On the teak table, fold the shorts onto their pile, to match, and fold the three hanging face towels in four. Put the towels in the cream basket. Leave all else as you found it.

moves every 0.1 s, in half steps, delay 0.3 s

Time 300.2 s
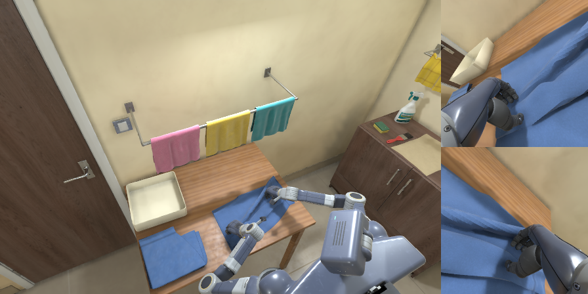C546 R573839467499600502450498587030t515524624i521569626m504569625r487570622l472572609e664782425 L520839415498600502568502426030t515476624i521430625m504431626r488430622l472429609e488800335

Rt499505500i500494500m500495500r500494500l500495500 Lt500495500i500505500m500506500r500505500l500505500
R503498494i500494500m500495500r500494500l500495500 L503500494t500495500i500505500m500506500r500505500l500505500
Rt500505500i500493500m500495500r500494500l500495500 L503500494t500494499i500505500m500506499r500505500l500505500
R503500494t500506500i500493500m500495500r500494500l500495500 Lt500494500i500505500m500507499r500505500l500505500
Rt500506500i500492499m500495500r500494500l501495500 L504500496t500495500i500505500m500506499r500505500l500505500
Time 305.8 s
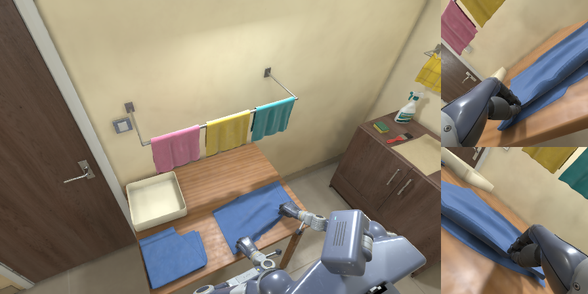C546 R584836444468588534440453564000t512545624i522548625m501552627r487547621l472549609e691799385 L527836399476588540545547424000t515459625i521448626m504452627r488453622l472451609e482796323

R503496494t504497498i499510501m503508498r499514501l498514501 L503496491t501499497i500495499m501489499r499484501l498484501
R504496493t503479501i499522501m502516499r499522501l500522500 L503496491t500518499i499483500m500477500r499479501l500477500
R505496491t503473502i497523500m501518499r500516500l501518499 L503496491t500523500i499481499m501477500r500480500l501483499
R504496493t502477502i498517499m501514500r501509499 L504496493t500521501i499484499m501485499r501489499
R504496493t500491500i499506499m501506499r501506499l501505499 L504496493t500508500i500493499m501496499l501495499
R503496491t500499500i500501500m501501500 L504498493i500499500l501497500
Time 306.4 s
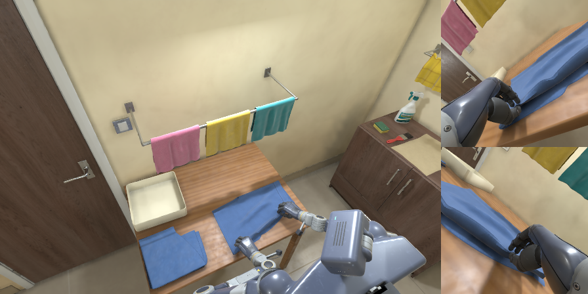C546 R585835443468588534440453564014t515534624i522563626m503564626r486565622l471567610e692799384 L528835398476588540545547424015t515466624i521437626m503436626r486435623l471432610e482796322

R503496491 L503498491
hold
hold
hold
hold
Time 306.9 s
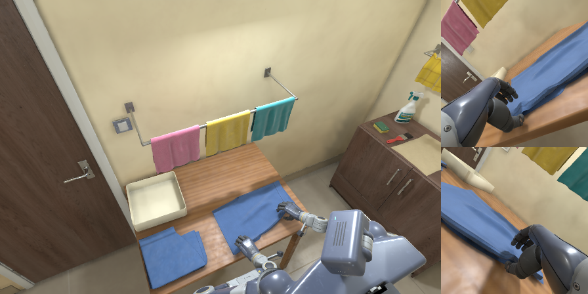C546 R585835442468588534440453565038t515520624i521573625m504573625r487573621l473575609e693798383 L529835396476588540545547424037t515480624i521427625m504427625r487427622l472425609e482796322

R501492496499500499500 L503492497499500499500
R504484493496500496500 L504484493496500496500
R504470490491502489500 L504474490490500493500
R503458489487502485500 L504462490484500491500
R501448493483504484500e493430592 L503452497481502488500e502498504
R501442501478508482500e481426595 L502446507478502488500e503504514
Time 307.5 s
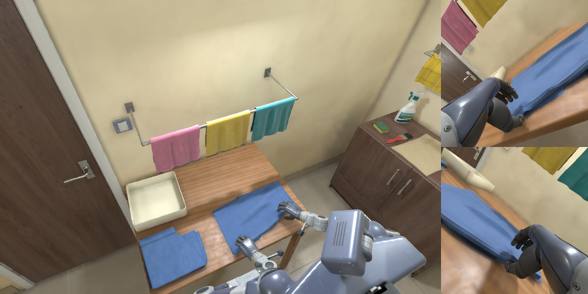C546 R586832441470590532439456566037t515521625i521573625m504573625r487573621l473575609e693796385 L529833395477590538546544423037t515480624i521427625m504427625r487427622l473425609e482796322

R500442506478512482500e470434587 L499444516478504488500e509508525
R500444508480516484500e462442575 L498444523478506488500e509508537
R500446514480520486500e458448568 L495446531478508488500e509498552
R501450520480524486500 L494448538478508488500e505486562
R498456523483524489500 L493452543480508489500e499476562
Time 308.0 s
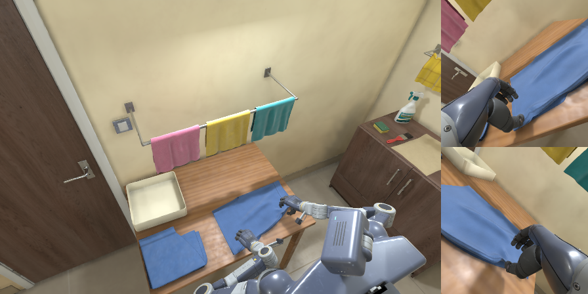C546 R587819441487598517439479576037t515521625i521573625m504573625r487573621l473575609e690779407 L530820397489597520548523415037t515480624i521428625m504427625r487427622l473425609e483796324

R498464523487522490500 L493458543484508491500e499470554
R499476518490516493500 L494470533490506493500
R499486510494510497500 L495482520493504496500
R500492503499506499500 L497492509
L500496500
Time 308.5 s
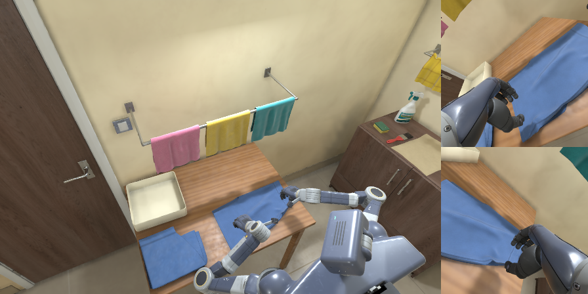C546 R587807446499600502455498589037t515521625i521573625m504573625r487573621l473575609e679767422 L528807407499600502543502410037t515480624i521428625m504427625r487427622l473425609e484792339

hold
hold
hold
hold
R500500500
hold
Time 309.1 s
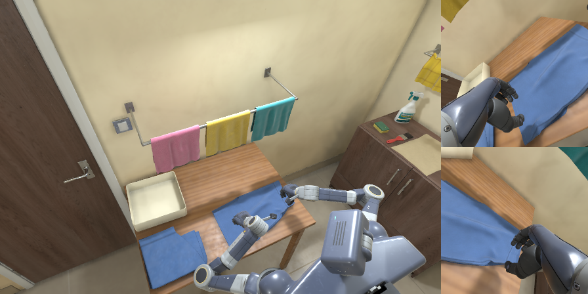C546 R587806447500600500458500591037t515521625i521573625m504573625r487573621l473575609e677766424 L528806409500600500542500409037t515480624i521428625m504427625r487427622l473425609e483790342

R501500499
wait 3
B499504495
B497512485
B496520474
B495528464
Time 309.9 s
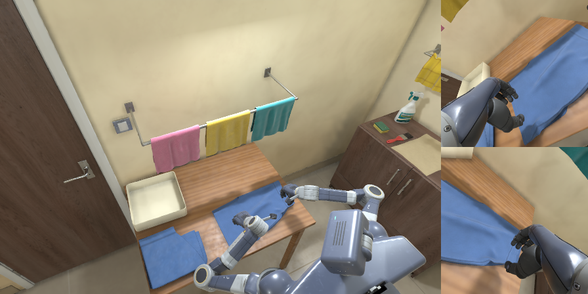C546 R587806447500600500458500591037t515521625i521573625m504573625r487573621l473575609e677766424 L528806409500600500542500409037t515480624i521428625m504427625r487427622l473425609e483790342

B493536455
B492543447
B492549440
B491554433
B491558427
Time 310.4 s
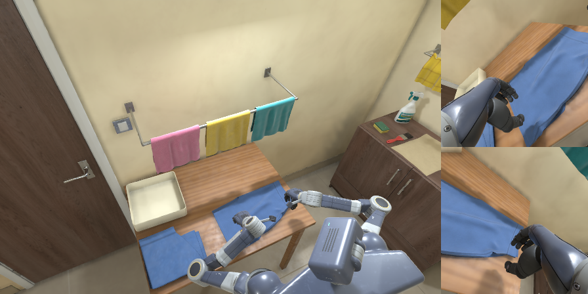C546 R592806439500600500470500596037t515521625i521573625m504573625r487573621l473575609e677766408 L528806409500600500530500405037t515480624i521428625m504427625r487427622l473425609e476790347

B491560423
R499500499 B491562421
B490563421
B490563421
B491561423
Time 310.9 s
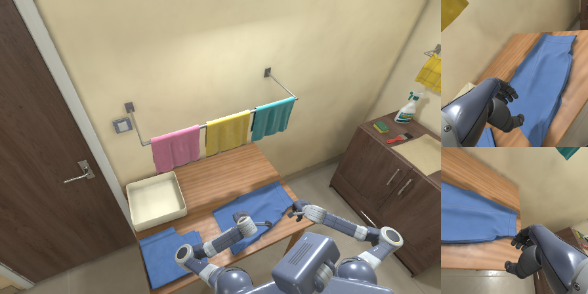C546 R596806421500600500497500600037t515521625i521573625m504573625r487573621l473575609e671766370 L527806409500600500503500400037t515480624i521428625m504427625r487427622l473425609e461790363

B491559427
B491555432
B492549437
B493543445
B493537453
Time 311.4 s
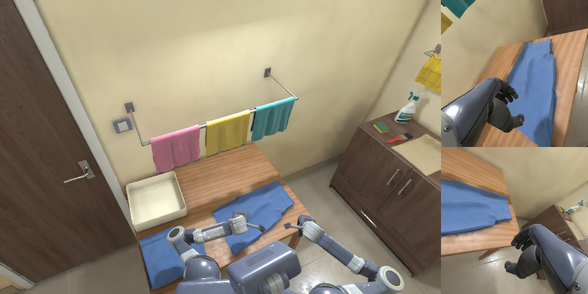C546 R596806402500600500526500597037t515521625i521573625m504573625r487573621l473575609e653766330 L525806410500600500475500403037t515480624i521428625m504427625r487427622l473425609e450790384

B494530462
B496522472
B497514483
hold
hold
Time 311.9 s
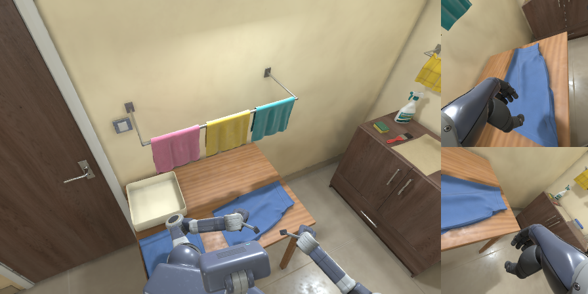C546 R592806390501600500543500590037t515521625i521573625m504573625r487573621l473575609e634766307 L525806410500600500457500410037t515480624i521428625m504427625r487427622l473425609e446790400

hold
R493500502500502500500t500492500i500508500m500508500r500508500l500506500 L503498506500502500500t500509500i500491500m500491500r500490500l500493500 B500501499
R480498509500504500500t500484500i500516500m500516500r500515501l500514501 L500500517500506500500t500516500i500483500m500483500r500483500l500484499
R467500521501508499500m500515500r500515500 L502502535501514499500r500486500l500485499
R457504528501512499500 L507504551501520499500m500492500r500492499
